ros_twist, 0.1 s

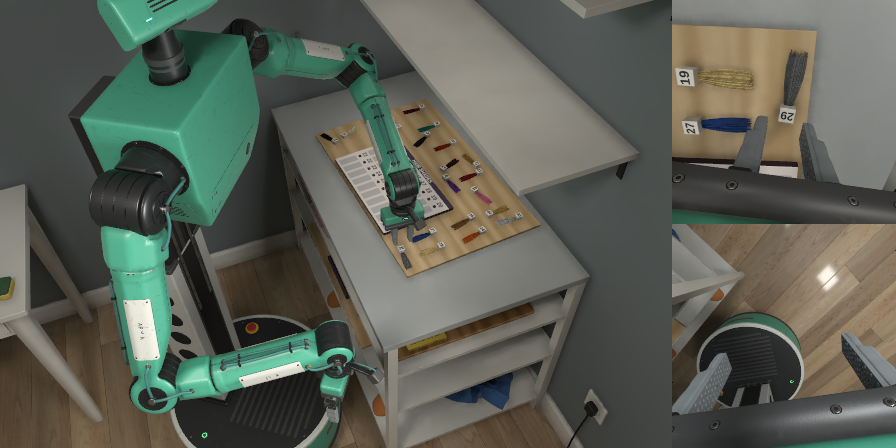R 426 -255 103, 1 -1 -100, 0 -100 1, 110. L 456 262 64, 1 0 -100, -85 -52 -1, 32. Base. Camera 689 -875 1389, -24 64 -73, 96 28 -7

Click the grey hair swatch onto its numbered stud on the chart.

right_twist: {linear: {x: 0.000, y: 0.000, z: 0.000}, angular: {x: 0.00, y: 0.00, z: 0.00}}
right_gripper: {position: 0.110}
left_twist: {linear: {x: 0.000, y: 0.000, z: 0.000}, angular: {x: 0.00, y: 0.00, z: 0.00}}
left_gripper: {position: 0.032}
cmd_vel: {linear: {x: 0.000, y: 0.000}, angular: {z: 0.00}}
